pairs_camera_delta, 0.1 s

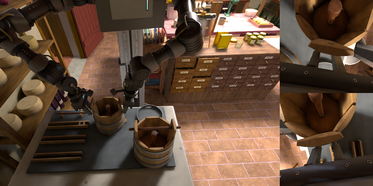R -272 96 830, 31 67 67, 4 70 -72, 28. L -84 87 834, -28 70 66, -4 -70 72, 28. Base. Camera 774, -1 -71 -70

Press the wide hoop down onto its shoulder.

R: position x=+3 y=+5 z=+5 rotation rx=+0.0 ry=+0.1 rz=+0.1 grip=+1 | L: position x=-1 y=+5 z=+5 rotation rx=+0.1 ry=+0.0 rz=+0.1 | base forward=+0 left=+0 turn_left=+0.0
